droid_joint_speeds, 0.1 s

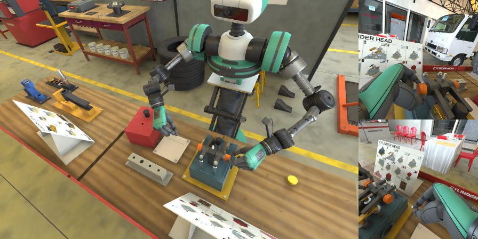R joints 60 36 -41 92 71 -68 34, 580 -74 1037, -14 51 -85, 97 26 0, 0, tips 14 41 124, 18 52 125, 6 44 68, -10 42 60, -21 40 54. L joints 27 54 -25 102 92 -29 19, 569 177 991, 18 -80 -57, -96 -3 -26, 15, tips 15 -26 124, 16 -67 125, 6 -45 62, -10 -43 56, -22 -41 51. Torso joints 276. Base. Camera 963 234 1647, -55 -40 -73, -49 86 -10

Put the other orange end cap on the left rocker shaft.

[0.00, 0.00, 0.00, 0.00, 0.00, 0.00, 0.00, 1.00, 0.000, 0.000, 0.000, 0.000, 0.000, 0.000, 0.000, 0.000, 0.000, 0.000, 0.000, 0.000, 0.000, 0.000, 0.000, 0.06, -0.04, -0.07, 0.02, -0.14, 0.02, 0.13, 1.00, 0.000, 0.000, 0.000, 0.000, 0.000, 0.000, 0.000, 0.000, 0.000, 0.000, 0.000, 0.000, 0.000, 0.000, 0.000, 0.000, 0.000, 0.000, 0.00]
